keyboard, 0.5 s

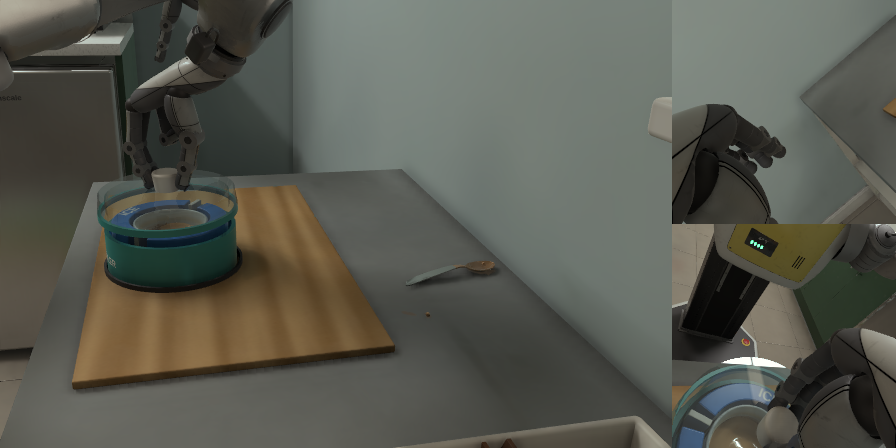R -193 239 763, 0 100 0, -91 0 41, 22, tips 15 31 134, 25 69 135, 8 68 135, -11 47 60. L -248 162 1234, 0 100 0, -99 0 -11, 104, tips 9 10 133, 25 -112 135, 6 -113 135, -11 -113 131. Base. Camera 1118, 1 36 93, 100 -2 0

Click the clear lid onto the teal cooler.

R> d1 f10 x15 index 0 -1 -1
